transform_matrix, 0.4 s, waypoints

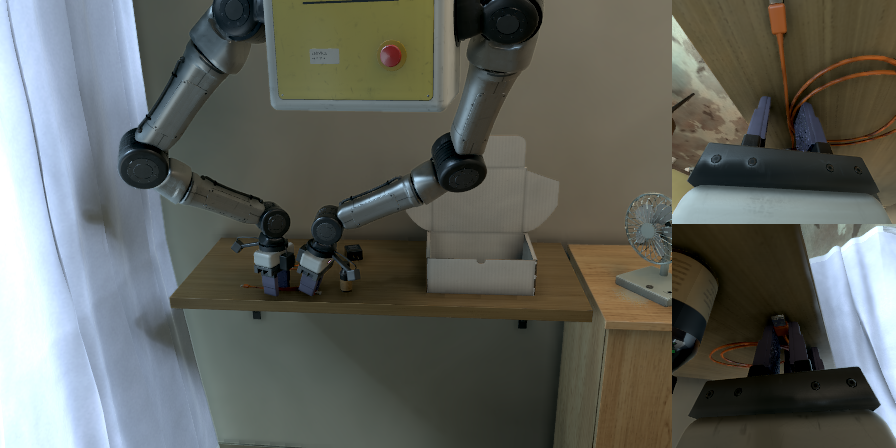R 212 211 18, 3 34 -94, -99 10 0, 14. L 205 293 12, 0 0 -100, 96 -27 0, 33. Base. Camera -1110 -295 683, 89 29 -34, 30 -95 -4
right matrix: -0.099 -0.995 0.033 0.212 -0.936 0.104 0.337 0.211 -0.338 0.003 -0.941 0.018; gripper: 0.014
left matrix: 0.271 0.963 0.000 0.205 0.963 -0.271 -0.001 0.293 -0.001 0.000 -1.000 0.012; gripper: 0.033
base: 0.000 0.000 0.000

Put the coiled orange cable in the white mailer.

right matrix: -0.095 -0.995 0.035 0.212 -0.934 0.101 0.342 0.210 -0.343 0.000 -0.939 0.017; gripper: 0.011
left matrix: 0.266 0.964 -0.009 0.205 0.964 -0.266 0.000 0.292 -0.003 -0.008 -1.000 0.011; gripper: 0.025
base: 0.000 0.000 0.001
